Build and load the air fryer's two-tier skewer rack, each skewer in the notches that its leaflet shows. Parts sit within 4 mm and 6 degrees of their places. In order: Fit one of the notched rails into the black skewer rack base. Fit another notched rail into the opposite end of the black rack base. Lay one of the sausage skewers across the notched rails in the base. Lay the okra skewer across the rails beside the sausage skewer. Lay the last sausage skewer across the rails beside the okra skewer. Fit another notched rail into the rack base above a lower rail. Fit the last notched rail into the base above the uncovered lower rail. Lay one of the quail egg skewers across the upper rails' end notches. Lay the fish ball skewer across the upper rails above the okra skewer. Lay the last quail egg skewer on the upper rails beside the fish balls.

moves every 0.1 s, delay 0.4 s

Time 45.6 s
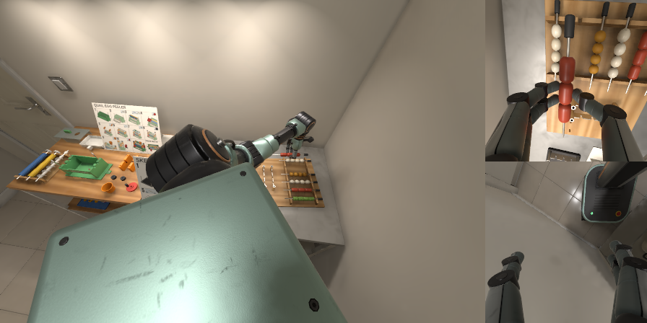C552 R567671187502599488453511587126t500425646i512574647m488574647e493621156 L563669394500600509501509400016t500517645i512483647m488483647e497610339 E566552

hold
hold
hold
hold
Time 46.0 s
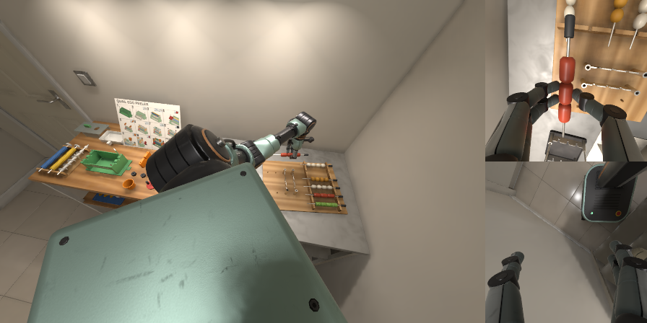C552 R569671187503599488453512587126t500425646i512574647m488574647e501621155 L566669394501600508501508400016t500517645i512483647m488483647e507609338 E566552

hold
hold
hold
hold
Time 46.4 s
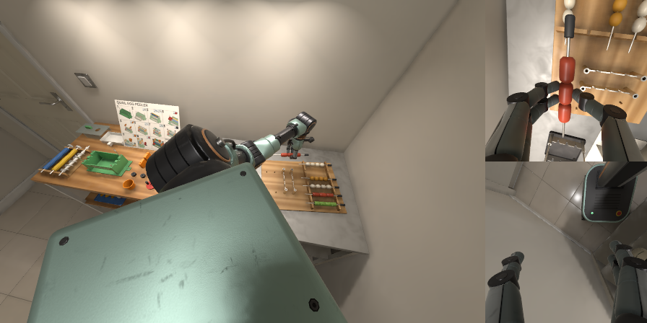C552 R567672187502599488453511587126t500425646i512574647m488574647e495621156 L564670394499600509501509400016t500517645i512483647m488483647e501609339 E566552

hold
R499500499 L499499499
R498503499e500504500 L497502499e499504500
R498506499e500508500 L497506499e500508500
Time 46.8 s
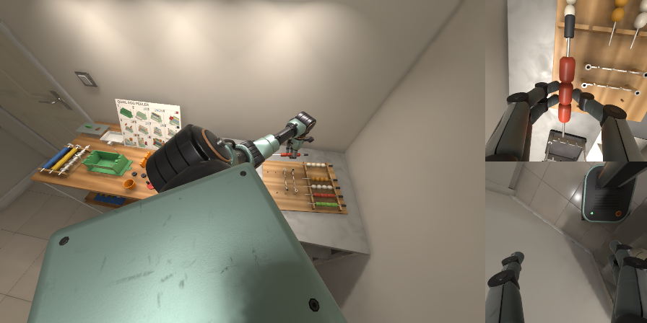C552 R568671187502599488453512587126t500425646i512574647m488574647e497621156 L565670394500600509501509400016t500517645i512483647m488483647e503609339 E566552

R499506499e501508500 L499505499e501507500
hold
hold
hold
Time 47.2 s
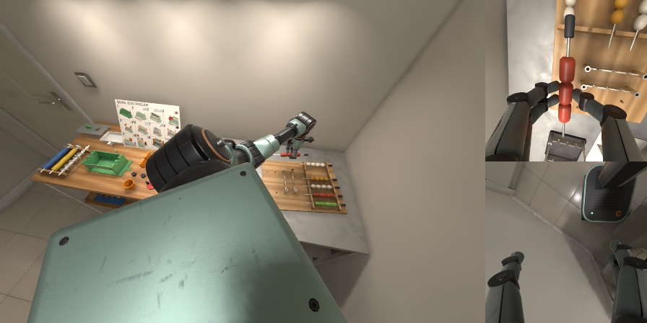C552 R568671187502599488453512587126t500425646i512574647m488574647e497622156 L564670394500600509501509400016t500517645i512483647m488483647e503610338 E566552

L499499499
hold
L496499499
R499500499 L488499498498501500500
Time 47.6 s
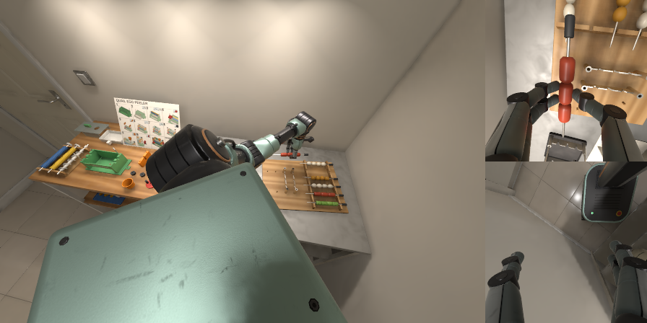C552 R568671187502599488453512587126t500425646i512574647m488574647e497621156 L564670394500600509501509400016t500517645i512483647m488483647e503609338 E566552

L478498497495501500500
L466498496493502500500
L456499496492503501500
L449499495490503501500
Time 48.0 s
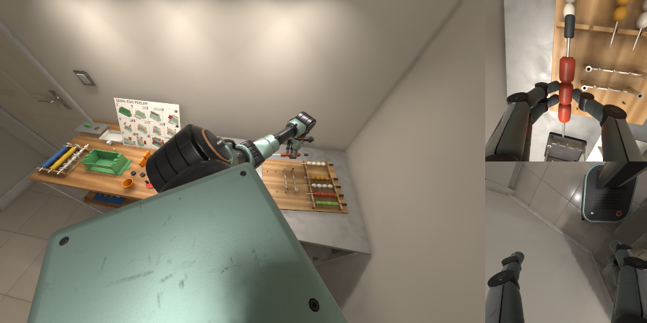C552 R568671187502599488453512587126t500425646i512574647m488574647e497621156 L562670394500600507500507400016t500517645i512483647m488483647e501610339 E566552

L449498495490503501500
L449499495490503501500
L449499495489503501500
L448498495489503501500
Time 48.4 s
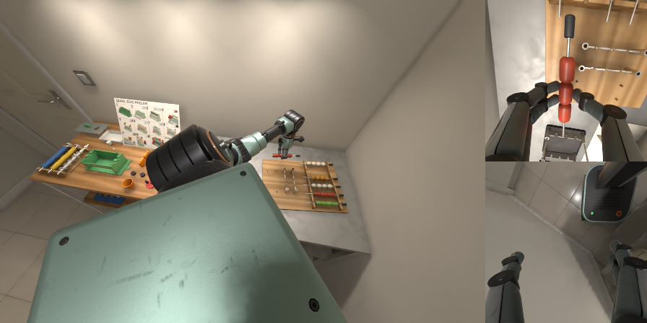C552 R568671187502599488453512587126t500425646i512574647m488574647e497621156 L548670392499600498497498400016t500517645i512483647m488483647e484609344 E566552

L449498495489503501500
L448499495489503501500
L448499494489503501500
L449498494490503500500
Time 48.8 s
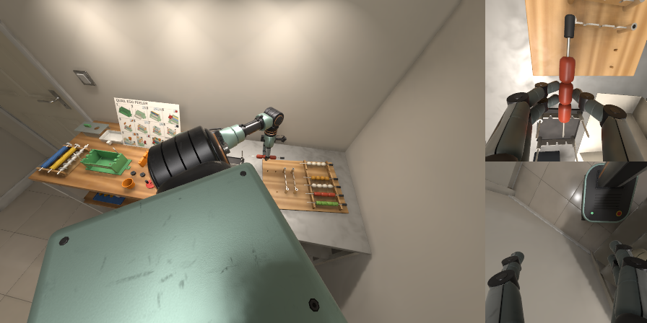C552 R568671187502599488453512587126t500425646i512574647m488574647e497621156 L525670390497598482493482402016t500517645i512483647m488483647e465601349 E566552

L450498495490503501500
L455499495491503501500
L461499495492502501500
L472498496494502501500
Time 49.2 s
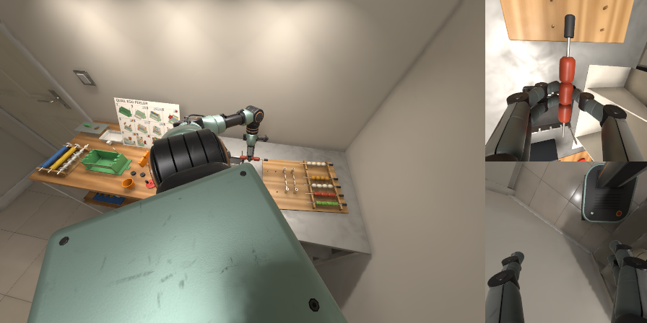C552 R568671187502599488453512587126t500425646i512574647m488574647e498621156 L500670387495594465488465407016t500517645i512483647m488483647e451588353 E566552

L484498497
L493499498
L498499499499500500500
hold
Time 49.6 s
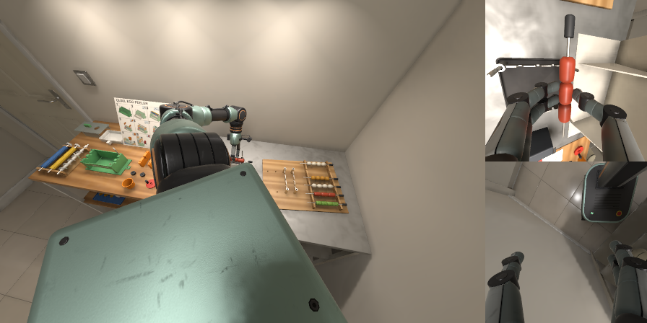C552 R568671187502599488453512587126t500425646i512574647m488574647e498621156 L484670385492589455485454412016t500517645i512483647m488483647e446581355 E566552

hold
L497507499
L494517500500499499500
L491528500
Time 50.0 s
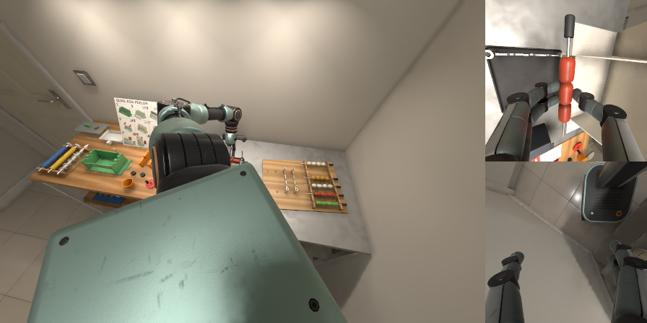C552 R568671187502599488453512587126t500425646i512574647m488574647e498621156 L482670385492588453485453413016t500517645i512483647m488483647e446581355 E566552

L490535501500499498500
L494538500
L498535499
L500526498
